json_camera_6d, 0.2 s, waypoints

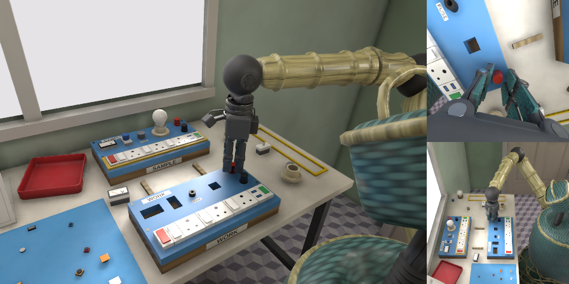R 51 51 755, -5 85 52, 5 -52 85, 27. Camera 509, 5 -85 -52
{"arm": {"position": [0.051, 0.051, 0.755], "rotation": [-0.998, -0.069, 0.012, 0.046, -0.521, 0.852], "gripper": 0.027}}

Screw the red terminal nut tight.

{"arm": {"position": [0.050, 0.051, 0.755], "rotation": [-0.906, 0.177, -0.384, -0.419, -0.495, 0.761], "gripper": 0.027}}
